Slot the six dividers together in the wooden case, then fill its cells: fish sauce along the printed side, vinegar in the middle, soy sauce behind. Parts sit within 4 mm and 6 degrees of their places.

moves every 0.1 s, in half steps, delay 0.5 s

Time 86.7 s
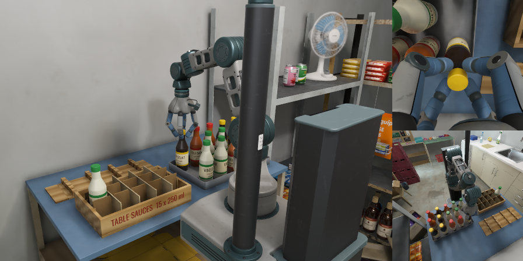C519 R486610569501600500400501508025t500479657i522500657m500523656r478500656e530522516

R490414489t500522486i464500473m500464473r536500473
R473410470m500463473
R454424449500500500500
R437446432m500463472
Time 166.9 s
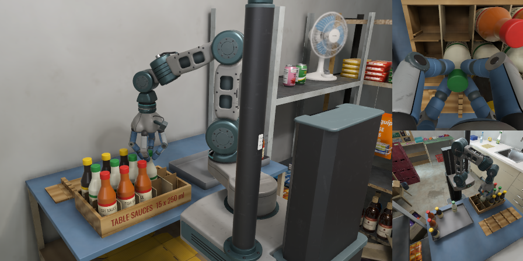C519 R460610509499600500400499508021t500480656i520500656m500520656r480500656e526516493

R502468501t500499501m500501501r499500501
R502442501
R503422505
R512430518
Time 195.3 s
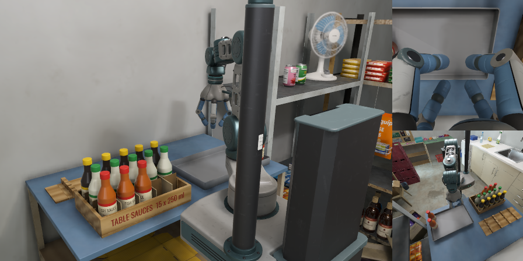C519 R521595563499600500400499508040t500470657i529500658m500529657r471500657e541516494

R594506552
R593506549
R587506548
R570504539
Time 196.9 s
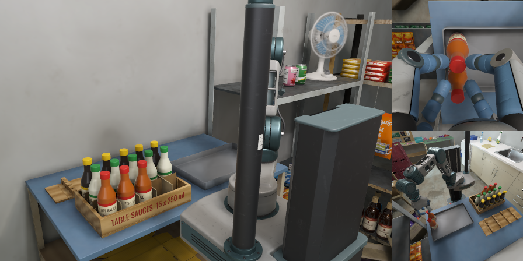C519 R571599590500600500400500508040t500470657i529500658m500529657r471500657e559522520

R500518500t500511500
Rt500507497i488500495m500488495r511500496
Rt500516491i473500484m500474485r526500485
R500500500t500525483i461500471m500462471r538500472
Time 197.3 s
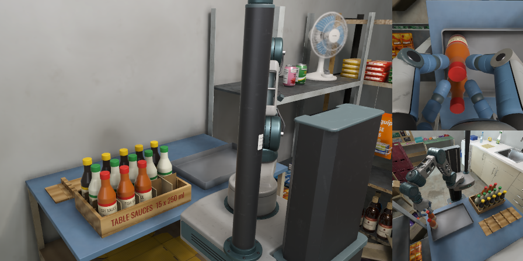C519 R571606590500600500400500508040t500470657i529500658m500529657r471500657e559522521

Rt500525484i461500471m500462472r538500472
Rt500525484i460500470m500461470r539500470
R500494500t500525484i460500469r539500470
R500482500
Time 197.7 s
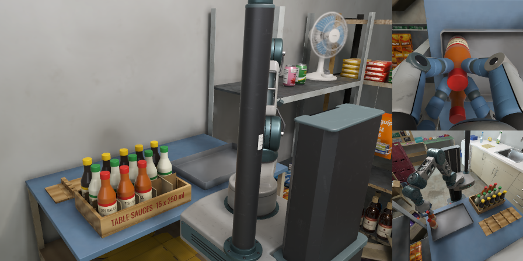C519 R571610590500600500400500508023t500479657i520500657m500521657r479500657e559523522

R500466500
R499440498
R493416494
R482402483
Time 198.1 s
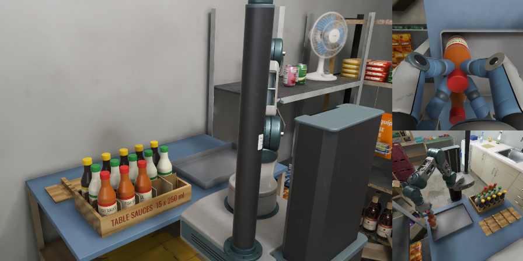C519 R571611590500600500400500508019t500481655i519500656m500519656r481500656e559523522

R468404471
R453416457m500460469
R440432445
R430448434
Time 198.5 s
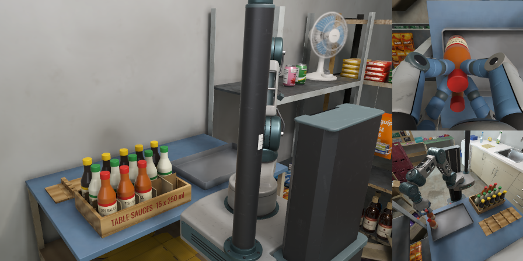C519 R571602590500600500400500508019t500481655i519500656m500519656r481500656e558522521

R426458429
R422470426
R420480425
R420486425e491504433
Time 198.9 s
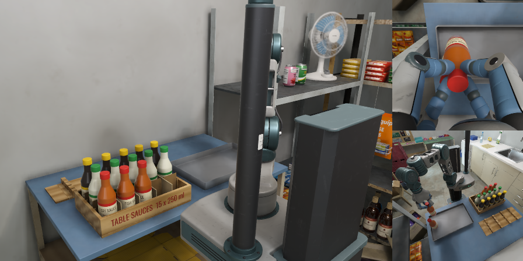C519 R563583583500600501400500508019t500481655i519500656m500519656r481500656e555519512

R418490425
R420494425e487510439
R418496425e482514442
R419496423e483516446
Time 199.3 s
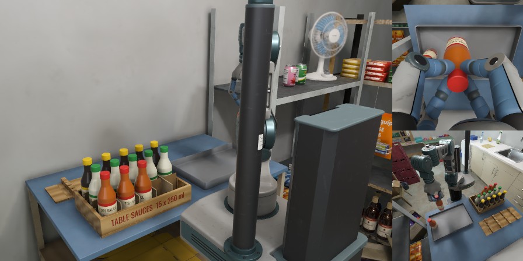C519 R547575568500600501400500508019t500481655i519500656m500519656r481500656e549516497

R421496423
R420496425
R418498425
R418500425
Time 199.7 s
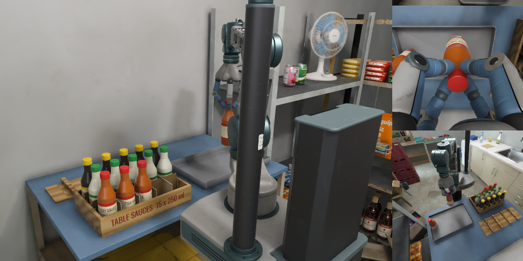C519 R530574552500600501400500508019t500481655i519500656m500519656r481500656e546518483

R418500425
R418498425
R418498425
R419500423
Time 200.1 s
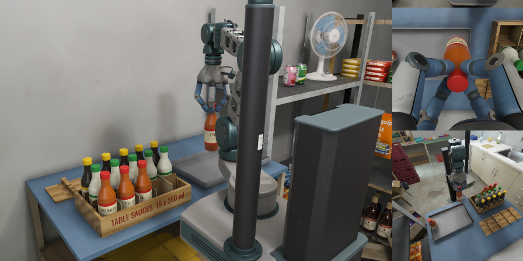C519 R513574536501600501400500508019t500481655i519500656m500519656r481500656e543521472

R418500425
R418504425
R422512428499500502500
R437534442
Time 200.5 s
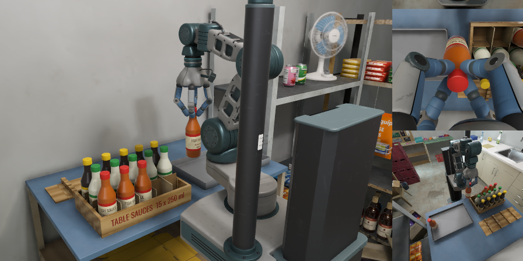C519 R496574520501600501400501508019t500481655i519500656m500519656r481500656e543524467

R455550459e499496529
R476550479e509496537
R491536494t500524485r539500469e506498518
R497516497e502500501
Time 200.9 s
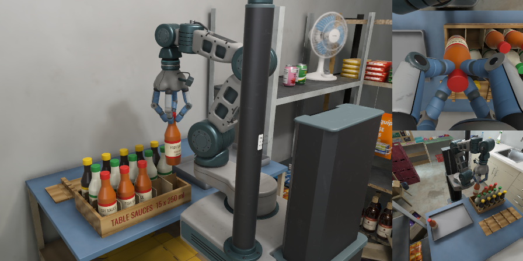C519 R479575504501600501400501508019t500481655i519500656m500519656r481500656e540524467

R501504498
hold
hold
R498508499499500502500
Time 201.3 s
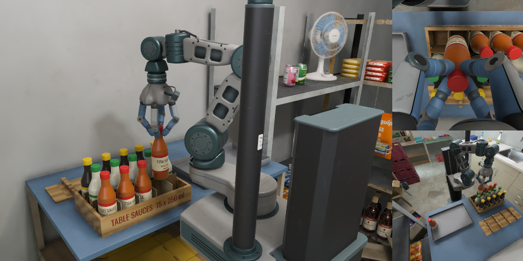C519 R471584497501600500400501508019t500481655i518500656m500519656r481500656e538524471

R498518499497500503500
R500522500
R500526500
R500542500
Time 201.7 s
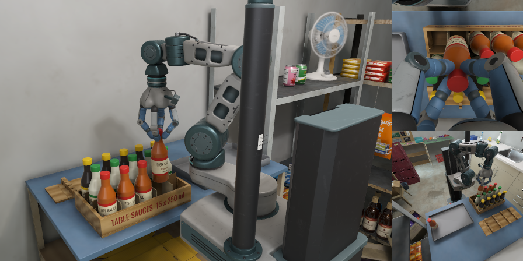C519 R471586496500600500400500508019t500481655i519500656m500519656r481500656e539524471

R502556501
R502564501
R500564500
R501550498
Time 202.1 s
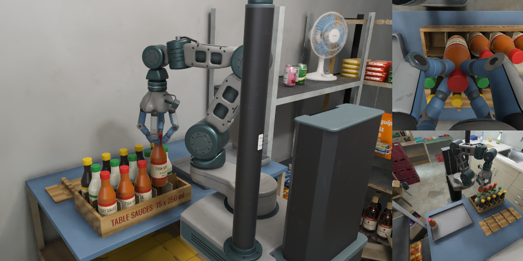C519 R471590496499600499400499508019t500481655i519500656m500519656r481500656e538524470

R500532500t500518489i468500478m500468478r532500478e500496516
R502516501t500506497i488500494m500488494r512500494e507498522
R502506501t500499500i501500500m500501500r499500500e508498517
Rt500497500i503500500m500503500r497500500e504498507
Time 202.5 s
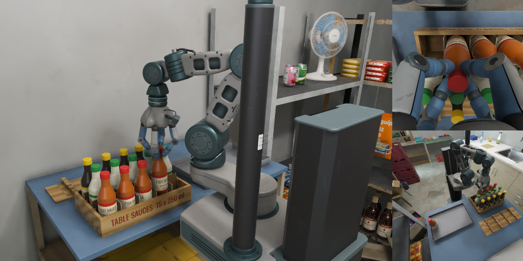C519 R471603496499600499400499508019t500481655i519500656m500519656r481500656e537523471

Rt500495500i505500500m500505500r495500500
Rt500492501i508500500m500508500r493500500
Ri508500501m500507501r493500501
R500498500t500496502i505500501
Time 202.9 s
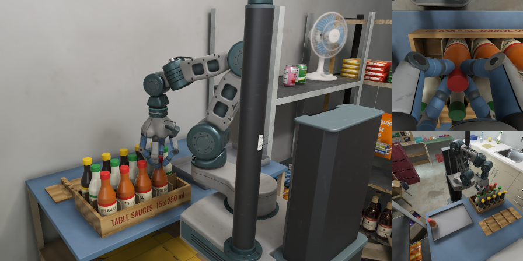C519 R471610496499600499400499508021t500480655i519500656m500519656r480500656e536522474

R500486500
R500468500
R502440501
R503420505
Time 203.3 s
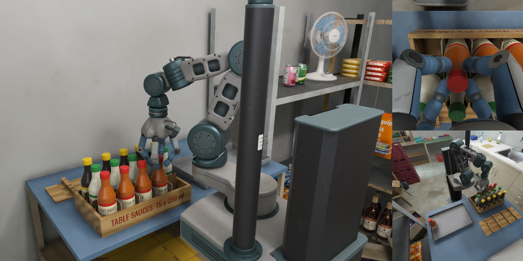C519 R471610496499600499400499508034t500473656i526500657m500526656r474500656e537522475

R515428521500500500500
R530450537
R548474560
R563490576
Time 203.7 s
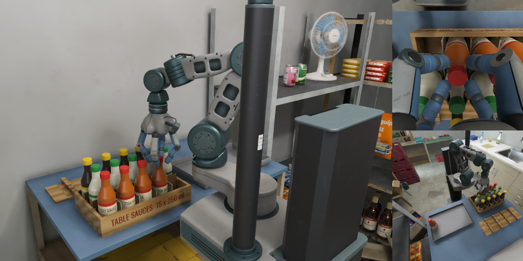C519 R471605496498600499400499508039t500471658i529500657m500529657r471500657e538522475

R570498587
R572500589501500498500
R572500589
R572500587
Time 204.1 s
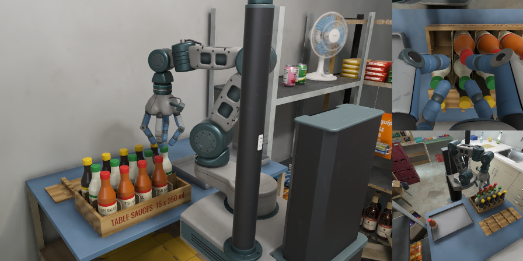C519 R475592502498600499400498508039t500471658i529500657m500529657r471500657e542524473

R572500587
R570500589
R570500589
R570500589503500497500
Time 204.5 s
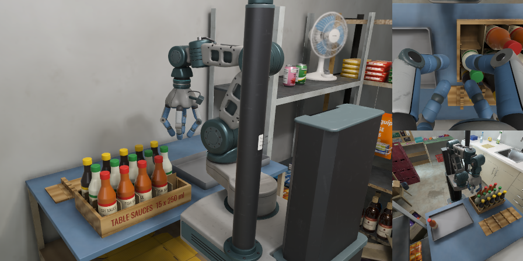C519 R490591520498600498400499508039t500471658i529500657m500529657r471500657e545523473

R572500589
R570502589
R570502589
R570500589
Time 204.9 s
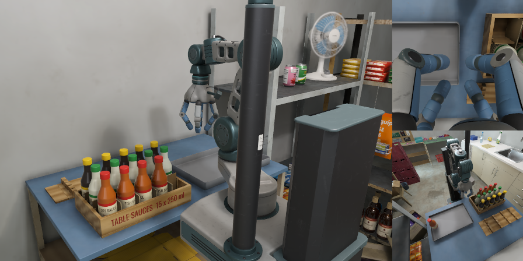C519 R505591539498600498400499508039t500471658i529500657m500529657r471500657e545520478

R572500589
R572500589
R569502591
R569502591
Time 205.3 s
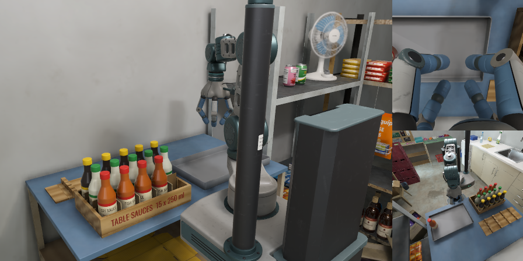C519 R521591558499600498400500508039t500471658i529500657m500529657r471500657e544517489

R570506589
R568510588
R563518583
R557526575
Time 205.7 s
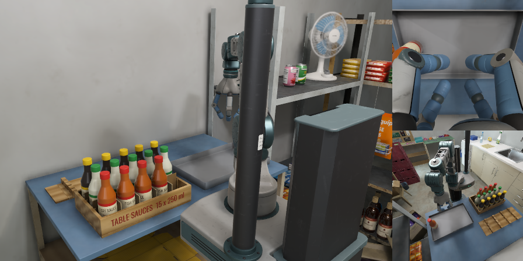C519 R536591577499600499400500508039t500471658i529500657m500529657r471500657e545517504

R536528551
R518528525
R504516509
hold
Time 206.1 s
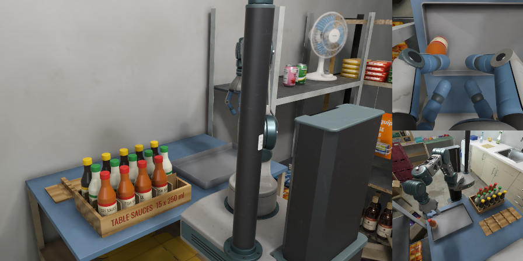C519 R551593595499600498400500508039t500471658i529500657m500529657r471500657e550522522

R498500501
hold
hold
hold
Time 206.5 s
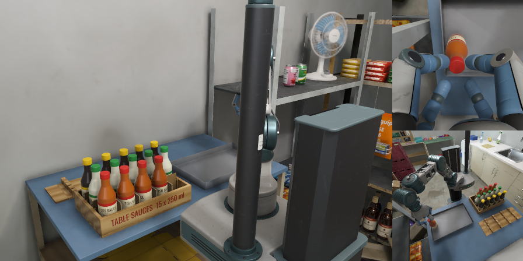C519 R559598604500600499400500508039t500471658i529500657m500529657r471500657e554528533

R498516499
R498534501502500499500
R499548502
R500552500t500506500i494500500m500495500r505500500
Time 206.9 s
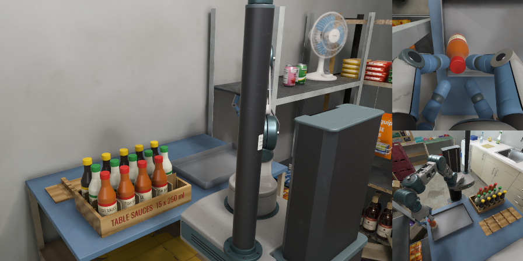C519 R559599605500600499400500508039t500471658i529500657m500529657r471500657e554528533

R500538500t500511500i489500500m500489500r511500500
R500520500t500506500
Rt500506500i495500500m500495500r504500500
Rt500506497i492500496m500493497r506500497
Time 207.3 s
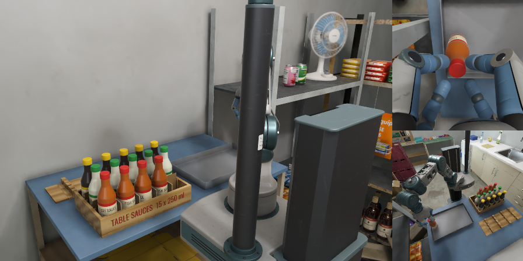C519 R558603605500600500400500508039t500471658i529500657m500529657r471500657e553528533

Rt500517491i477500486m500478487r522500487
Rt500525485i465500476m500465476r534500477
Rt500522487i468500479m500469479r531500480
R500494500t500522487i468500479m500468479r531500480
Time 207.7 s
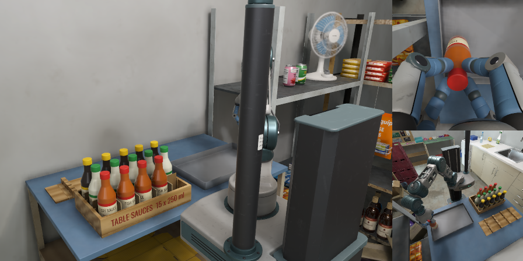C519 R558610605500600500400500508024t500478658i521500658m500521658r479500658e553529534

R500482500t500523486i467500477m500467477r532500478
R499464498i466500477m500466477r533500478
R495434495
R489414487
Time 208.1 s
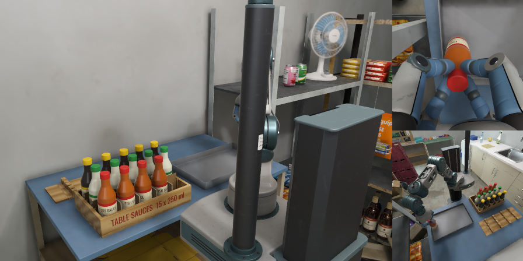C519 R558611605500600500400500508019t500481657i519500656m500519656r481500656e553529534

R474408464i465500476m500466476r534500477
R456422441
R440446422
R434468414
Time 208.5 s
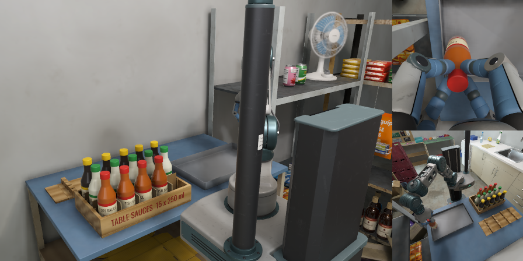C519 R558606604500600500400500508019t500481656i519500656m500519656r481500656e553528533

R431484409
R429492407
R427496407498500501500
R429498409
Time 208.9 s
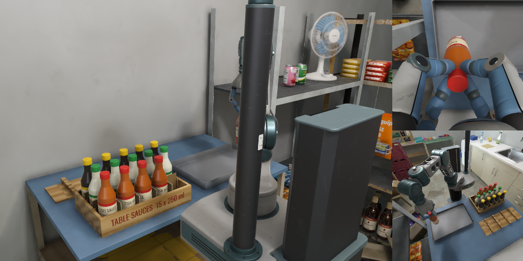C519 R551589596500600501400500508019t500481656i519500656m500519656r481500656e550523525

R429498409e498498427
R429498407
R429498407
R429498407
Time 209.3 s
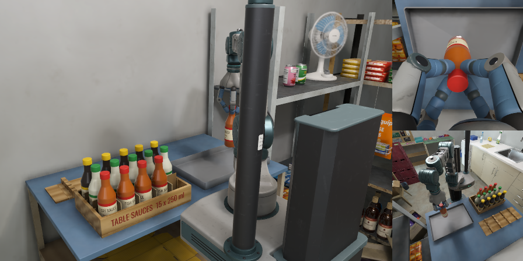C519 R537586577501600502400500508019t500481656i519500656m500519656r481500656e545517506

R427498408
R429498407
R429498407
R429498409
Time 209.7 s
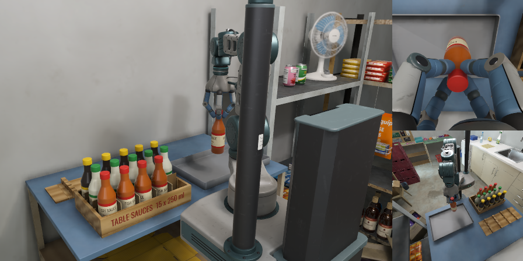C519 R522586557500600501400500508019t500481656i519500656m500519656r481500656e545517490

R429498409
R429498409
R432498412
R438498420
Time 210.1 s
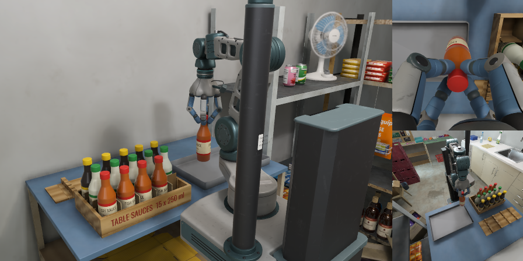C519 R507586537500600501400500508019t500481656i519500656m500519656r481500656e546520478

R454498440
R471496461
R486496482
hold
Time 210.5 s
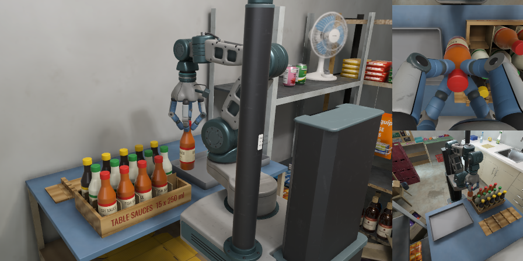C519 R492586518500600501400500508019t500481656i519500656m500519656r481500656e548524473

hold
Rm500465475
R502498499
R502506499498500499500
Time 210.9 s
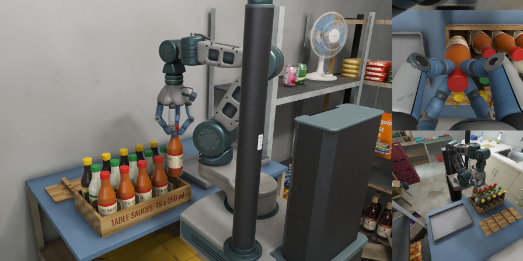C519 R483586507500600501400500508019t500481656i519500656m500519656r481500656e547525473

R502516499
R500522500
R500526500
R500542500
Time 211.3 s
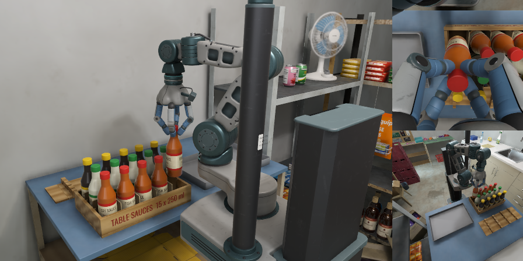C519 R483586507500600500400500508019t500481656i519500656m500519656r481500656e546525473

R500556500
R501564498
R500564500
R499550502e505486545
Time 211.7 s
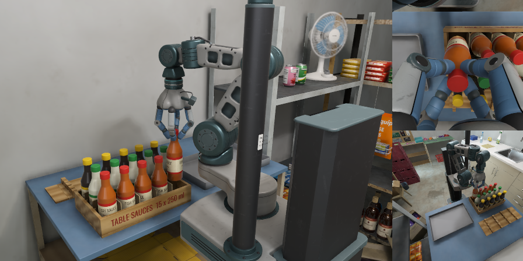C519 R483590507500600500400501508019t500481656i519500656m500519656r481500656e546525472

R499532502t500518490i473500483m500472482r526500484e521480576
R504516501t500506497i490500495m500490495r509500495e520486559
R502506499t500499500i501500500m500501500r499500500e510494525
Rt500497500i503500500m500503500r497500500e504498507
